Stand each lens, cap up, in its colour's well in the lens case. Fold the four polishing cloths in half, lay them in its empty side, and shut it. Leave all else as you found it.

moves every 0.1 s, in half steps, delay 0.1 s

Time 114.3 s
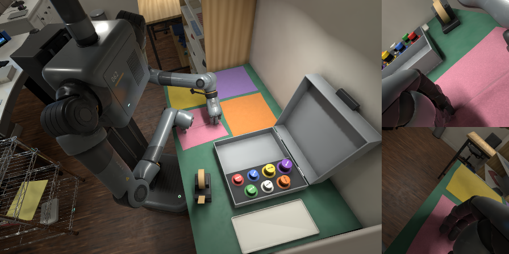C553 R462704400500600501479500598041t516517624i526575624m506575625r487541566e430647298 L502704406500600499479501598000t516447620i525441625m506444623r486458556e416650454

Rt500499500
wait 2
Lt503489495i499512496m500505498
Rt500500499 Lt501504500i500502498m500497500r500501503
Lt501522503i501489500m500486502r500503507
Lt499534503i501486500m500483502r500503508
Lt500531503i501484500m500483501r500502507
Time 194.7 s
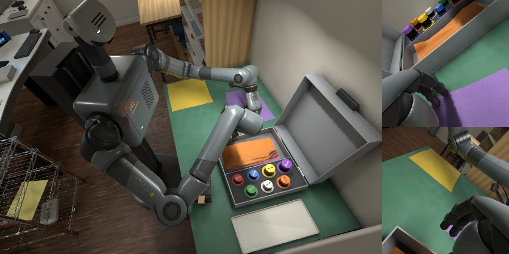C553 R520675366500600500479500598056t517511624i527583625m506583625r487540567e465646285 L551704410499600504475496597078t516502624i528403624m506412624r487460567e470666471

L504506476i500498500m500488501
L502506487i500501500m500488501
Li500504501m500487501
Lm500486500
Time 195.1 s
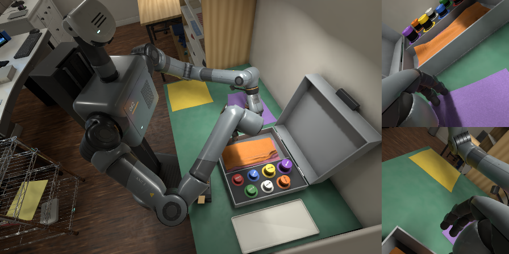C553 R520675366500600500479500598056t517511624i527583625m506583625r487540567e465646285 L552704406499600504475496597080t516502624i528401624m506409624r487460567e471666468

Lm500486500
R503502505 L501500497t500501500m500497500
R505502520500502500500 L503480501500500500500t500495500i500503500m500504500r500500499
R506502534 L511462510497500499500t501485501i499507501m500513499r500500497
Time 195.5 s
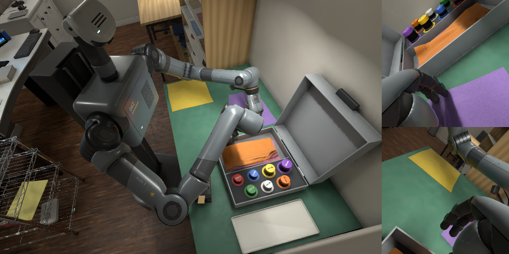C553 R521675367500600500480500598056t517511624i527583625m506583625r487540567e466647285 L552703406499600504475496597082t516502624i528404625m506403625r487460567e471666469

R505504544500502500500 L517456525493500500500t501473500i499513501m500518498
R506506552499504498500 L525462538493500500500t500501499i500502499m500501500r500500501
R507510561499506498500e522498533 L533472548495500499500t500504499i500500499m500498501
R508514568500508500500e523498538 L538480552t500506499i500500499m500499501
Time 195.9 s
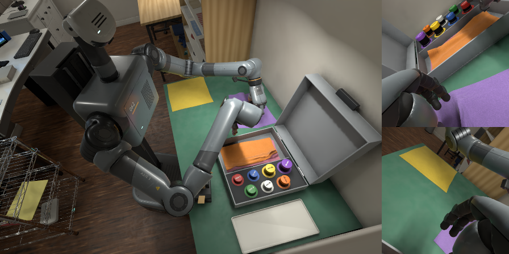C553 R522676377500600499482501598056t517511624i527583625m506583625r487540567e469647291 L557694412500600500475500597056t517487624i527413625m506416624r487460565e473664470

R509516574500510500500 L537488550497498499500i500505500m500503500
R509516576502510499500 L533496543
R509518576502508499500 L525500534t500497500i500502500m500502500
R514522573501510497500 L517504525t500492500i500503500m500504500r500500498
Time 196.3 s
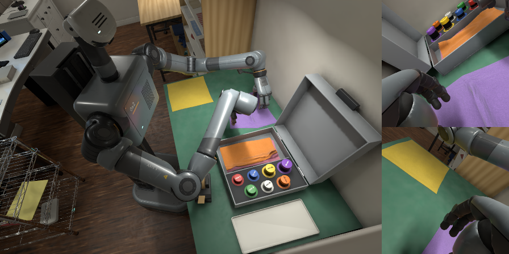C553 R524679392499600499488501599056t517511624i527583625m506583625r487540567e474647301 L564692422501600498474502597058t517490624i527415625m506417624r487460567e477660471

R516524570501510497500 L513506518t499500500i500501500m500500501r500500501
R517526567502510499500 L509506511t500502500m500499500r500500501
R520526565503510498500 Lr500500501
R522526564503512498500 Lt500502500
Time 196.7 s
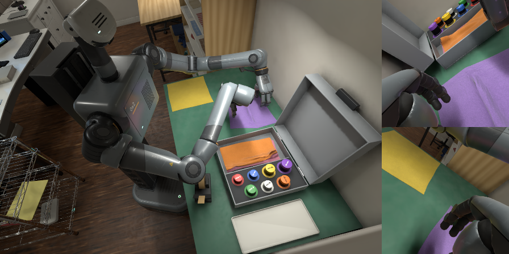C553 R528684407500600499496501600056t517511624i527583625m506583625r487540567e478647314 L567693426501600498474502597054t517488624i527417625m506418625r487460567e479659471

R521528562502512499500
R521528558502510499500
R520528544502506499500
R514522527502504499500
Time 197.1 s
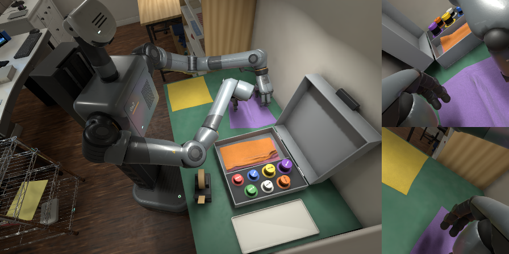C553 R533691422499600500504500600056t517511624i527583625m506583625r487540567e479646327 L567694426501600498474502597056t517489624i527417625m506417625r487460567e479659471

R506512510
hold
hold
R502500499
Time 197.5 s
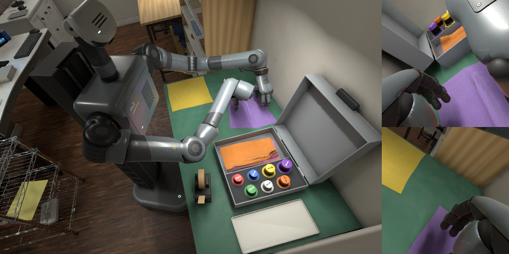C553 R534694425500600501505499600056t517511624i527583625m506583625r487540567e479646332 L567694426501600498474502597056t517489624i527417625m506417625r487460567e479659471

hold
hold
R501512497 L501512497
R500524493500502500500 L501524495500502500500
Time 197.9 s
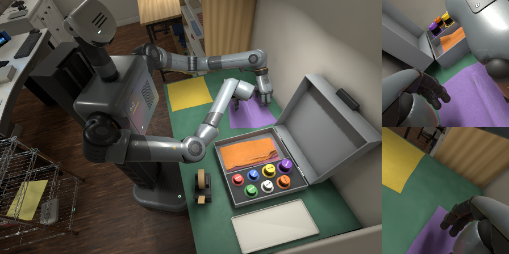C553 R534694425500600501505499600056t517511624i527583625m506583625r487540567e479646332 L567694426501600498474502597056t517489624i527417625m506417625r487460567e479659471

R500528493 L501528495
R501528495501502497500 L501526495500502500500
R500528496 L500528496
R499524498 L499526498
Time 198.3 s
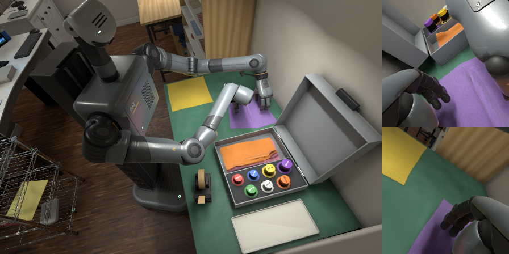C553 R535700423501600501507499600056t517511624i527583625m506583625r487540567e478648331 L567700425500600498476502597056t517489624i527417625m506417625r487460567e479660470

R500518500 L500518500
R500512500 L500510500
R500508500e503494498 L500508500
R499506498e507490496 L500506500
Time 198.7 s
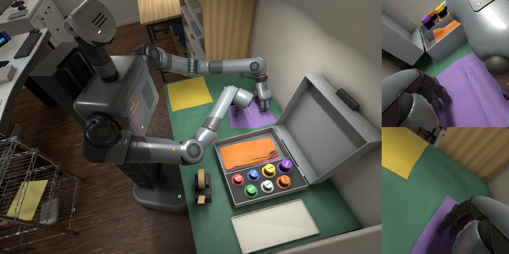C553 R535704423501600501507499600056t517510624i527583625m506582625r487540567e477650332 L567704425501600498476502597056t517489624i527417625m506417625r487460567e478661469

Rm500501500 L500504500
hold
R500506500
hold
Rt500501500
R499508498m500501500 L500506500
R499508498501500502500 L500508500
R495508496501496502500
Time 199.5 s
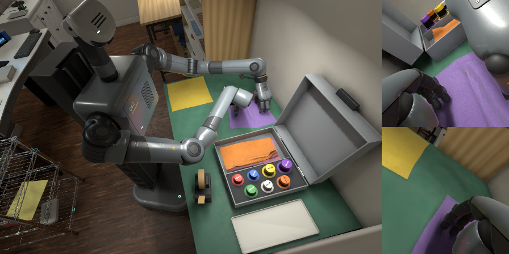C553 R535704423501600501507499600056t517510623i527583625m506583625r487540567e478648331 L567704425501600498476502597056t517490624i527417625m506417625r487460567e478661469

R490508492501492502500t501501500
R488508488499490503500
R488508488499490503500t503499501
R487508489501488502500t504497501 Lt500499500
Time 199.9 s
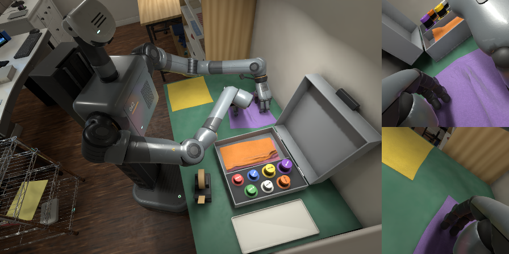C553 R533704422501600501502499600054t515513623i527583625m506584624r487540567e478648330 L567704424501600499475501597056t517490624i527417625m506417625r487460567e478661469

R486508488501488502500
R487510487499490503500t504495501m500499500
R487510487499490503500t505494501
R488510484499490503500
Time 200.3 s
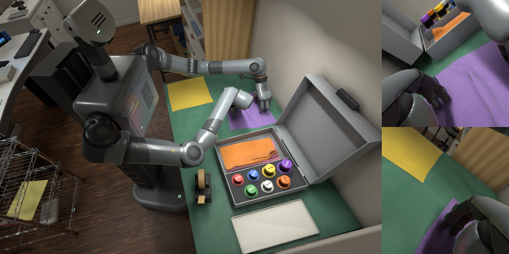C553 R530704420501600501493499600053t515514624i527583625m506584625r487540567e478649329 L567704425501600499475501597056t517490624i527417625m506417625r487460567e478661469

R488510484501490502500t506493500
R488510484501490502500t505492500
R490510483499490503500t505492500
R490510483499490503500t505492500
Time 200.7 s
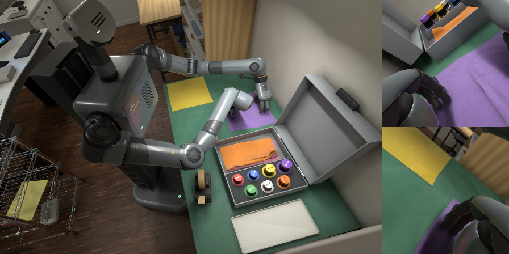C553 R528704418501600501485499599054t516513624i527583625m506583625r487540567e477649327 L567704425501600499475501597056t517489624i527417625m506417625r487460567e478661469

R490508483499490503500t504492500
R490508483501490502500
R491508485501490502500
Rt501494500
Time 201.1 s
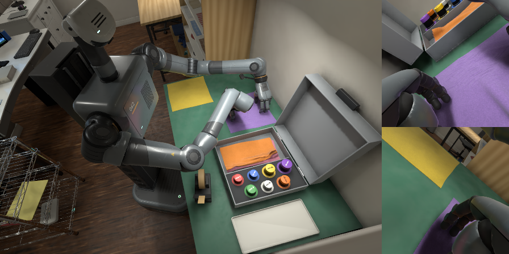C553 R526704416501600501477499597057t519510624i527583625m506583624r487540567e477649325 L567704425501600499475501597056t517490624i527417625m506417625r487460567e478661469

hold
hold
Rt501495500
R501502495t500495500
R501492497500504500500
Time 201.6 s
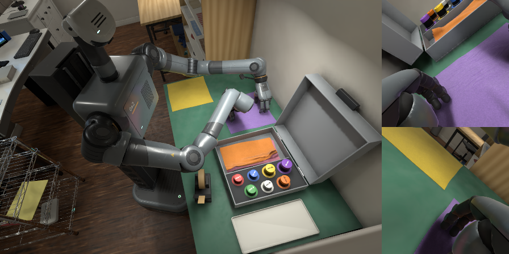C553 R525704415500600501474499597057t518510624i527583625m506583624r487540567e477649325 L567704425501600499476501597056t517490624i527417625m506417625r487460567e478661469

R506484506500506500500t500497500
R512488516501508502500t499504500i500498500m500498500r500500499
R515498517501508502500t499513500i500495500m500495500r500500497
R509508511t499504500i500501500m500501500r500499500
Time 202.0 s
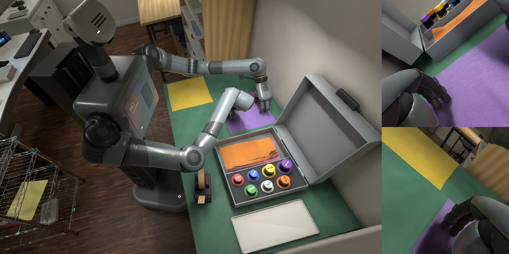C553 R526702416500600501478499598061t518506624i527583625m506583625r487540567e478649325 L567704424501600499476501597057t517490624i527417625m506417624r487460567e478661469

R502514503t499501500i500502500m500502500r500500501
R502518499 Lt500498500
R502514499
hold
